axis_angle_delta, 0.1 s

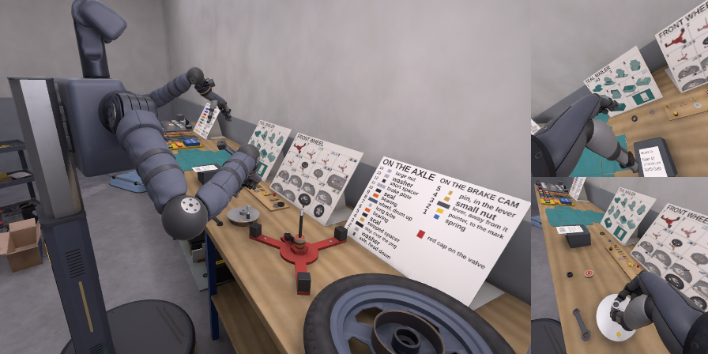R 391 -240 124, -17 38 -91, 91 42 0, 4, tips 15 32 124, 16 57 126, 7 45 62, -10 43 56, -22 42 51. L 573 148 319, 0 0 -100, -100 0 0, 96, tips 15 12 123, 21 -106 124, 4 -106 125, -13 -107 122, -28 -104 102. Base. Camera -177 -1019 523, 63 70 -34, 75 -66 2

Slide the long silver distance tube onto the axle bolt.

right position: 0.4 -5.5 2.6; rotation: 0.03 0.03 -1.00 6.5; gripper: 0.0; thumb: 0.2 1.6 -0.5; index: 0.3 -1.5 -0.6; middle: 0.0 0.0 0.1; ring: 0.0 -0.1 0.0; little: 0.1 0.0 0.0
left position: 0.0 0.0 0.0; rotation: 0.89 -0.44 0.12 0.1
